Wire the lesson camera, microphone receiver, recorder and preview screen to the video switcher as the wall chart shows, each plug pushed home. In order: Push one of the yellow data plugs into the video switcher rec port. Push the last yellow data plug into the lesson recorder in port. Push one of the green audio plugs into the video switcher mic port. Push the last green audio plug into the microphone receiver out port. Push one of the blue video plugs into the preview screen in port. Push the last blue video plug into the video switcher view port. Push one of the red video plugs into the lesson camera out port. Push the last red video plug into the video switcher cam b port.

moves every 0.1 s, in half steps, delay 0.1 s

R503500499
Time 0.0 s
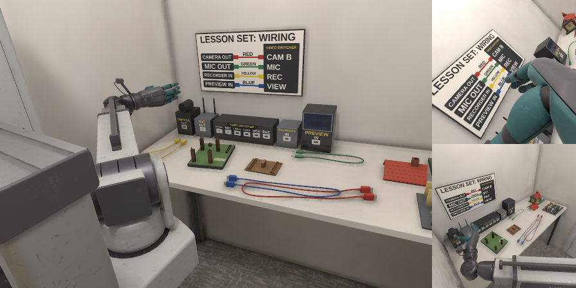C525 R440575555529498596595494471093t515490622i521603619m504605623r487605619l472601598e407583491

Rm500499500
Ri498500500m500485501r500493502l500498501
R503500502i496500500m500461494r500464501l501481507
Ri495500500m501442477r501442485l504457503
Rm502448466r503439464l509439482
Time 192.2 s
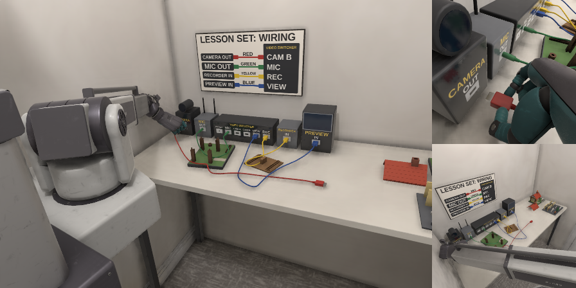C525 R442640591508586550594510468001t518532603i518564605m507533570r492529564l483531556e412590547

hold
hold
hold
Rt501505497i501492496
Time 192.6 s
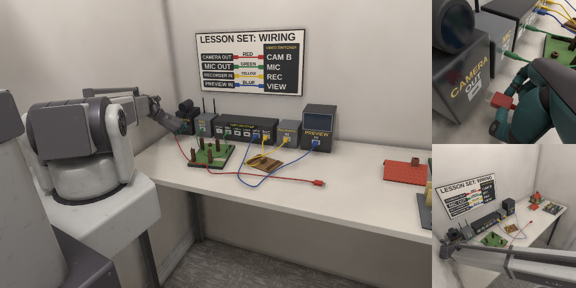C525 R443641592508586551594510468001t518532603i518564605m507533570r492529564l483531556e413591548

R502498501
hold
hold
hold
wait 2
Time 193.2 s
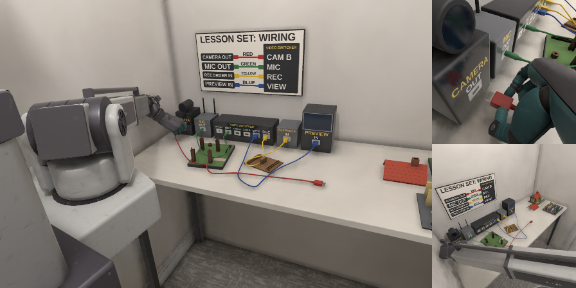C525 R443641592508586551594510468001t518532604i518564605m507533570r492529564l483531556e413591548

R508500513499502502500
R513502523
R514502522
R510500514
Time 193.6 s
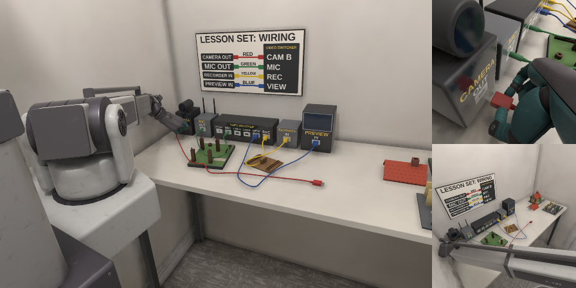C525 R444641595508586550594511467001t518532604i518564605m507533570r492529564l483531556e414591551

R507500512
R505500513
hold
Rt501506497i502492496
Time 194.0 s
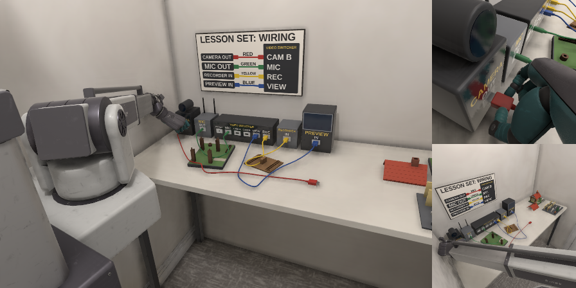C525 R445641597508586550594511467001t518532603i518564605m507533570r492529564l483531556e415592554

R503500502t501508497i502490495
Rt501510496i502488494
Rt501511495i502487493
Rt502513494i503486492
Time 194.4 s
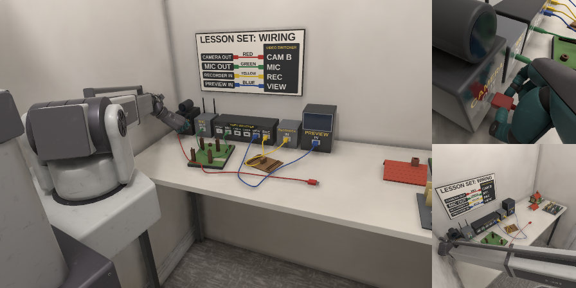C525 R446641597508586550594511467001t518532604i518563604m507533570r492529564l483531556e415591554

Rt502515493i503485491
hold
hold
Rt502515492
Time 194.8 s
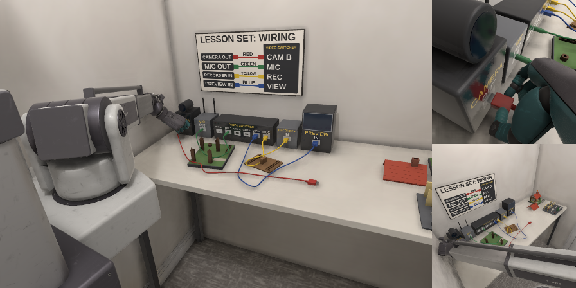C525 R446641597508586550594511467000t517532604i518563604m507533570r492529564l483531556e415592554

hold
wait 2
R500500507501500503500
R499500512t503518489i504482488
R500500514501500503500t503519489i504481488
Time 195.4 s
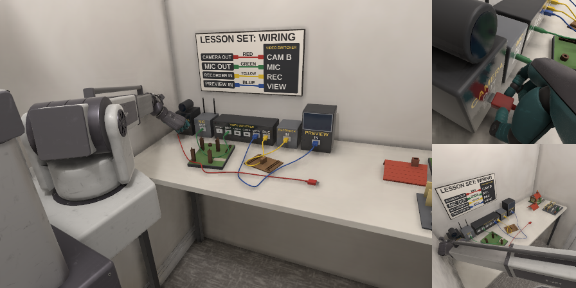C525 R445641598507586550594511467000t517533604i518563604m507533570r492529564l483531556e415591554

R500502517501500503500t504519489
R503504517
R503504517
R502502518
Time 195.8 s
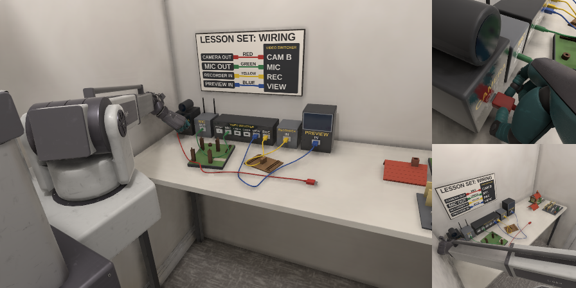C525 R446641599507586551593513466000t517533604i518563604m507533570r492529564l483531556e416591555

R499502516499500504500
R500502514499498502500
R500502514498498499500
R500502514
